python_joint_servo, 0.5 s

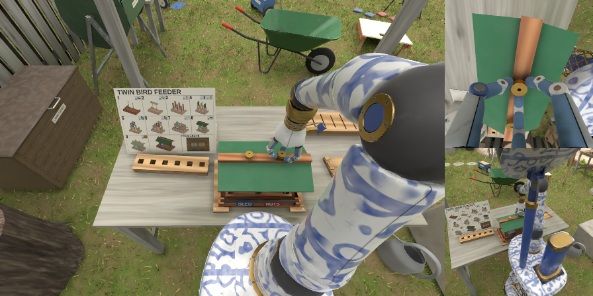R joints 27 6 20 125 -3 49 -164, 395 -48 1034, 0 0 -100, -93 36 0, 26, tips 0 -20 147, 18 11 147, -19 11 146. Torso joints 579. Base. Head 0 54. Camera 13 151 1594, 59 0 -81, 0 -100 0
arm.servo_j([0.471, 0.104, 0.346, 2.189, -0.049, 0.850, -2.870])
arm.gripper.move(0.026)
arm.move_thumb(0.000, -0.020, 0.147)
arm.move_index(0.018, 0.011, 0.147)
arm.move_middle(-0.019, 0.011, 0.146)
torso.move(0.579)
base.move(0.000, 0.000, 0.000)
head.move(0.000, 0.943)

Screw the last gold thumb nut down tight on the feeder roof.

arm.servo_j([0.398, 0.102, 0.271, 2.187, -0.043, 0.854, -1.970])
arm.gripper.move(0.008)
arm.move_thumb(0.000, -0.009, 0.144)
arm.move_index(0.009, 0.005, 0.143)
arm.move_middle(-0.010, 0.006, 0.143)
head.move(0.002, 0.943)
